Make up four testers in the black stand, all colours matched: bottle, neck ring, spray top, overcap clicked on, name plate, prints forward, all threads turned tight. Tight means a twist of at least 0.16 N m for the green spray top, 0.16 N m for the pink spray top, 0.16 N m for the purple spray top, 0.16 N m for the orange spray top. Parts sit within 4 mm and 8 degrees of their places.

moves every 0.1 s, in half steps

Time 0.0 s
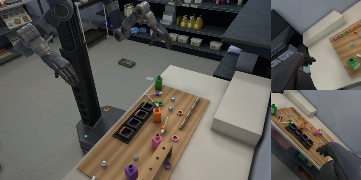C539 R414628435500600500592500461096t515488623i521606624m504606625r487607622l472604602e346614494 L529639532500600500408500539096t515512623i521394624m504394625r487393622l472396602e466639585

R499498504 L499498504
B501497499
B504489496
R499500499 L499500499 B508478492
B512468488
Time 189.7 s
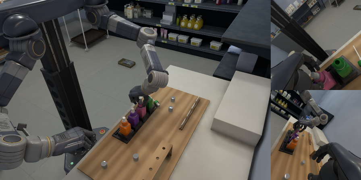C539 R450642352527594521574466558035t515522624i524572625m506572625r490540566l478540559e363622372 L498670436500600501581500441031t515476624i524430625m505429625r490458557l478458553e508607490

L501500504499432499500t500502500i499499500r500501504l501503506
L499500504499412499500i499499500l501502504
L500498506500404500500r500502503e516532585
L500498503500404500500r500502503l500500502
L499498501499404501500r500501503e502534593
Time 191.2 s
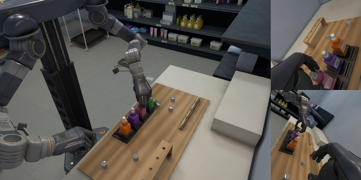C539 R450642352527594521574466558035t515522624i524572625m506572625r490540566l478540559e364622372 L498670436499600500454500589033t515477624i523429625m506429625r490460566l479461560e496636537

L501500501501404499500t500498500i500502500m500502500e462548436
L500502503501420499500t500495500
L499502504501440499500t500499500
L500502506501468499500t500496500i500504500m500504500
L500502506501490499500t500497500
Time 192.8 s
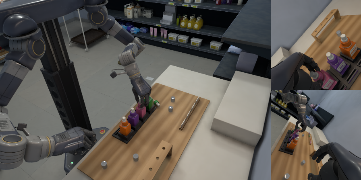C539 R450642352527594521574466558035t515522624i524572625m506572625r490540566l478540559e364622372 L498670436500600501446499584018t516469624i523435625m505436625r490460560l479460555e494638534

L499500504499598501500t500479493i499512496m500511496r500499497l500499498
L497500503499596501500t500480493i499511496m500510496l500499498
L499500501501594501500t500481494l500499498
L499500501501592501500t501481494i499510497r500499499l500499498
L499500501499594501500t501480493
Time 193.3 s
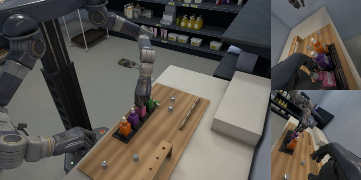C539 R450642352527594521574466558035t515522624i524572625m506572625r490540566l478540559e363622372 L498670436500600502533498594019t515470624i524436625m505436624r490459557l478459552e506623536

L500500503499596501500r499499499
L499500501499596501500
L499500501500598503500
L499500501500598500500t501479493i498510497r500499499e512464401
L499500501500598500500
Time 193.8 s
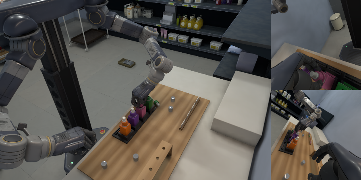C539 R450642352527594521574466558035t515522624i524572625m506572625r490540566l478540559e363622372 L498671436500600501595500531019t515470624i524436625m505436624r490458556l478458551e512616515

L499500501500598500500
L497500503500596500500e488464402
L497500503500596500500
L499498501500584500500
L500498503499562499500
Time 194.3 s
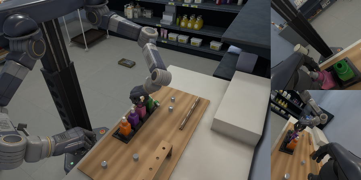C539 R450643352527594521574466558035t515522624i524572625m506572625r490540566l478540559e363622372 L498671436500600500587501451019t515470624i524436625m505436625r490457556l478458551e509607491

L500500506500536497500
L499500504501514499500
hold
hold
Lt501482494i498510497m500509497
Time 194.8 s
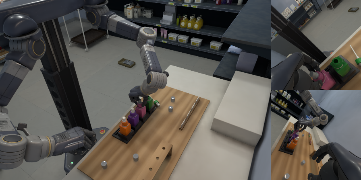C539 R450642352527594521574466558035t515522624i524572625m506572625r490540566l478540559e363622372 L498671436501600501574500433019t515470624i524436625m505436625r490457556l478458551e507606488

Lt500492498i499504499m500504499
Lt500501500i500499500m500499500
Lt500502500i500498500m500498500
Lt500502500i500497500m500497500
Lt500502500
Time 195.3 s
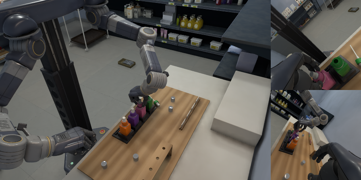C539 R450642352527594521574466558035t515522624i524572625m506572625r490540566l478540559e363622372 L498671436501600501574500433024t515473624i524433625m505433625r490457556l478458551e507606488

Lt500501500
L500500503500486500500t500504500i500497500m500497500r500500503l500501503
L500500503500464500500t500504500i500497500r500501503e508504523
L500498506497438500500m501497500r500502507l501502506
L500498506497418500500r500501504e522522568
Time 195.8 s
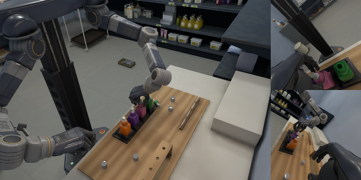C539 R450643352527594521574466558035t515522624i524572625m506572625r490540566l478540559e363622372 L498671436501600500593499462032t515477624i524430625m506429625r490459561l478460556e509608494

L499500504500406500500i500499500r500500504l500500503
L500498503500404500500r500500502l500500502
L500498503499404501500r500500502e506532595
L497498503499402501500r500500502
L497500503500402500500r500500502l501500501
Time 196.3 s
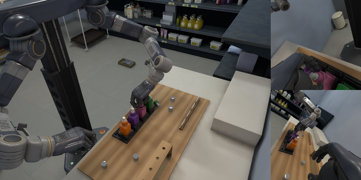C539 R450642352527594521574466558035t515522624i524572625m506572625r490540566l478540559e363622372 L498671436500600501586499551033t515477624i524429625m506429625r490459565l478461558e511617519

L499498504499404499500e484526586
L499498504499404499500r500501501
L500498503500406500500
L499500501499408501500
L497500503499410501500
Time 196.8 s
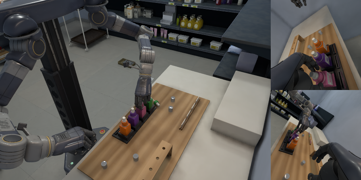C539 R450642352527594521574466558035t515522624i524572625m506572625r490540566l478540559e363622372 L498671436499600501513499599033t515477624i524429625m506429625r490460566l479461559e505623538

L497500503500410500500
L499500501501406499500
L500498500499404499500
L500498500499402499500e459556445
L500500503501410499500t500499500m500501500
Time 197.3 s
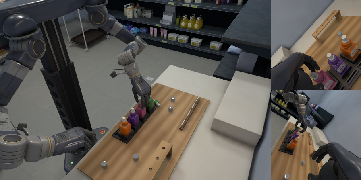C539 R450642352527594521574466558035t515522624i524572625m506572625r490540566l478540559e364622372 L498670436499600499431500573033t515477624i524429625m506429625r490460566l479461559e495638533

L499500504501430499500t501492499i500504500m500504499r500500499l500500499
L500502506503454500500t500496500i500506500m500505500r500499500l500500501
L500502506503480500500t500497500i500504500m500505500r500499500
Lt500498501i500504500m500504501r500500501
L500502503501500499500i500504500m500505500
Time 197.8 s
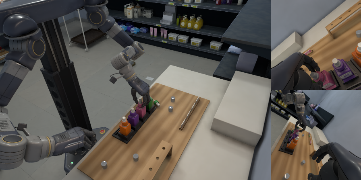C539 R450642352527594521574466558035t515522624i524572625m506572625r490540566l478540559e364622372 L498670436499600499414500551023t515472624i524434625m506434626r490460566l479461560e491642524

Lt500498500i500501500m500502500
Lt501486496i499506498m500506497r500500497l500500498
Lt502475490i498510496m499511494
L499500504t502475490i498511496r500500497l501500497
L499498504500510500500t502476491i498513496m499513495r500500497l501499497
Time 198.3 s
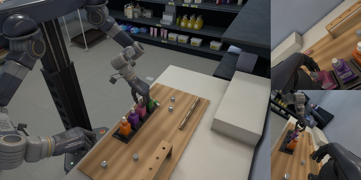C539 R450643352527594521574466558035t515522624i524572625m506572625r490540566l478540559e364622372 L498670436500600500414500552019t515469623i523435625m505435625r490460563l479461557e491642524

L500498503500528500500t503474491i498514496m500514495r500500497e513488524
L500500503500552500500t502474490m500515494r500500497l500500498
L499500504501578501500t502475491m500513495r500500497l500500498e531464560
L499500504500592503500t501477491i499513496m500512495l500500498
R500498503 L499500504500596503500t500478492i499512496m500511495r500499497l500499498
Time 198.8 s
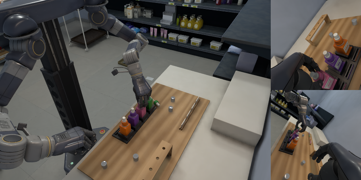C539 R450642352527594521574466558035t515522624i524572625m506572625r490540566l478540559e363622372 L498670436500600501463499593018t516470624i524436625m506436625r490460559l479460554e497635536

L499502504499596501500t500479493i499511497m500511496l500499498
L500502503499592501500t500480493m500510496l500499498
L500500503500590503500t500481493i498510497r500499498
L499500501501590501500t499481494m500509497l500499499
L499500501500590500500t499482494r499499499
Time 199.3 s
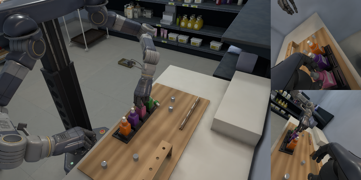C539 R450642352527594521574466558035t515522624i524572625m506572625r490540566l478540559e363622372 L498671436500600501547499588019t516470624i523436625m506436625r490458556l478458551e508620536

L499500501499592501500
L499500501499596501500e516478417
L499500501500598500500
L499500501500598500500
L499500501500598500500e499466397
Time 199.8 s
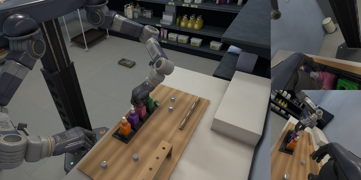C539 R450642352527594521574466558035t515522624i524572625m506572625r490540566l478540559e363622372 L498671436500600500599500516019t515470624i523436625m506436625r490458556l478458551e512614514

L497500503500598500500
L497500503501598499500
L500500503501594499500e478470412
L500500503500576500500
L500500503500554500500
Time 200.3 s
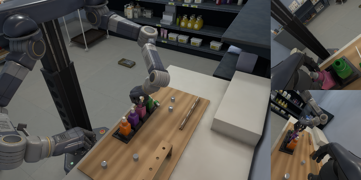C539 R450643352527594521574466558035t515522624i524572625m506572625r490540566l478540559e363622372 L498671436500600500579500439019t515470624i523436625m506436625r490458556l478458551e509606491

L499500504499530499500
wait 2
L500500503
Lt499486496i499507498m500507497r500499500
Lt500495499i500502499m500502499
Lt500501500i500499500m500499500r500501500
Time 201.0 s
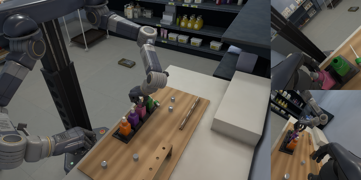C539 R450642352527594521574466558035t515522624i524572625m506572625r490540566l478540559e363622372 L498671436501600500574500433020t515471624i523436625m506436625r490457556l478458551e508605489

Lt500502500i500498500m500498500r500501500
Lt500503500i500497500m500497500
hold
hold
hold
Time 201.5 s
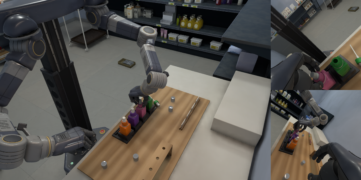C539 R450642352527594521574466558035t515522624i524572625m506572625r490540566l478540559e363622372 L498671436501600500574500433027t515474624i524432625m506432625r490458556l478458551e508605489

L500498503500496500500t500503500i500498500m500496500r500500501l500501501
L500498503500480500500i500497500r500502503l500500503
L500500503500458500500r500501506l500501504e510506524
L499500504500432500500r500501504l501502506
L499498504500412500500t500501500r500500503l501503504
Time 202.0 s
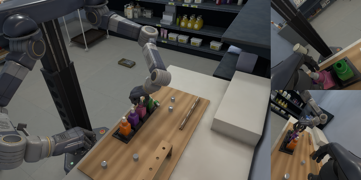C539 R450642352527594521574466558035t515522624i524572625m506572625r490540566l478540559e363622372 L498671436501600501591500459033t515477624i524429625m506429625r490460561l478459556e510607495

L499498504500404500500r500500502l500500502e518528586
L500498503500404500500r500500502l500500502
L499500504497404500500r500500502e506528595
L499500504497402500500r500500502
L499498504500402500500r500500502
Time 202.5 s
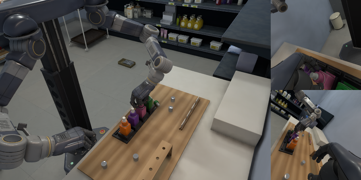C539 R450642352527594521574466558035t515522624i524572625m506572625r490540566l478540559e363622372 L498671436501600501592499540033t515477624i524429625m506428625r490460564l478460559e512616521

L500498503500404500500e487520583
L500500503499408499500
L497500503499410501500
L497498503499414501500
L497498503500418500500
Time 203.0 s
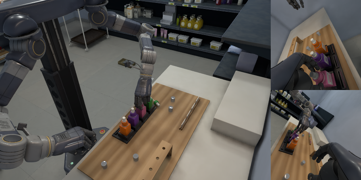C539 R450642352527594521574466558035t515522624i524572625m506572625r490540566l478540559e363622372 L498671436499600501527499596033t515477624i524429625m506428625r490460566l478460559e507620539

L497500503500416500500
L499500501500412500500
L500500500501408499500
L501500501500404497500
L501500501500410497500t500499500m500501500e465550436
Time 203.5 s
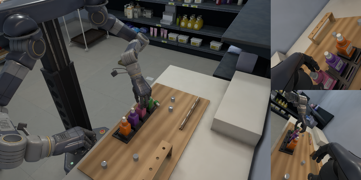C539 R450642352527594521574466558035t515522624i524572625m506572625r490540566l478540559e364622372 L498671436499600499439500580033t515477624i524429625m506428625r490460566l478460559e497635534

L500500503501428499500t500492499i500503500m500504499r500500499l501500499
L499500504501450499500t500496500i500505500m500505500r500500501l501501500
L500502506501476499500t500497500i500504500m500505500
Lt500498501i500504501m500504501l500500501
Li500504500m500505500
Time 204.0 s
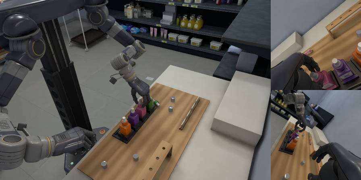C539 R450642352527594521574466558035t515522624i524572625m506572625r490540566l478540559e364622372 L498671436500600499414500550024t515473624i524434625m506433625r490460566l479461559e493640524

Lt500499500i500501500m500501500
Lt501487496i499505498m500506497r500499498l500500498
Lt502476491i498510496m500511495r500500497
Lt502474490i498512496m500512494r500500497l501500497
L500500503500508500500t501480493i499510497m500511495r500500497
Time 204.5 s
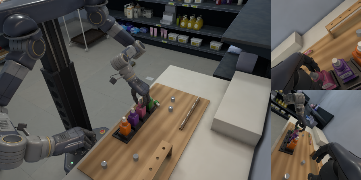C539 R450642352527594521574466558035t515522624i524572625m506572625r490540566l478540559e364622372 L498671436500600500414500551019t516470623i523436625m506435625r490460564l479461558e493640524

L500498503500526500500t501482495m500511496r500500497l501499497e514486523
L500498503501550501500i499509498r500500497
L500500503501576501500t500481494r500500497l500500498
L499500504499592501500t500479493i498509497m499511496r500500497l500500498e539444563
L499500504499596501500i498510497m499512496l500500498
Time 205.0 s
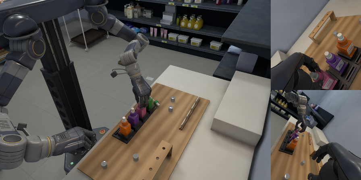C539 R450642352527594521574466558035t515522624i524572625m506572625r490540566l478540559e364622372 L498671436500600501453499588019t516470624i524436625m506435625r490460560l479460554e500632536

L499502504500596503500r500499498l500499498
L500502503500592503500t500480493m500511496r500499498l500499498
L501500504499586501500
L500500503499584501500t500481494i499509498r500499499l500499499
L499500501499584501500
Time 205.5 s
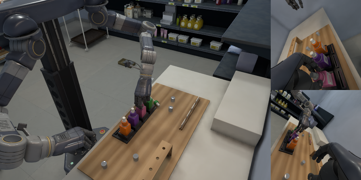C539 R450642352527594521574466558035t515522624i524572625m506572625r490540566l478540559e364622372 L498671436500600501536499593019t516470624i524436625m506436625r490459557l478459551e510616537

L499500501500590500500t500482494i499508497m500510496r499499499
L499500501500596500500t499483494r499499499
L499500501501598501500i499507498r500498499e511480408
L499500501501598501500
L499500501500598500500t500480493i499508498r500499500
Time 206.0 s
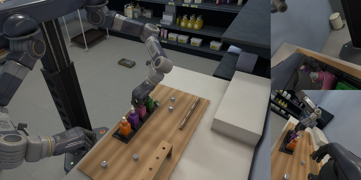C539 R450642352527594521574466558035t515522624i524572625m506572625r490540566l478540559e363622372 L498671436500600501595500531019t516471624i524437625m506436625r490457556l478458551e513613515

L497498503500598500500e491468400
L497500503500596500500
L499500501500596500500
L499500501500584500500e476474425
L499500504501564499500
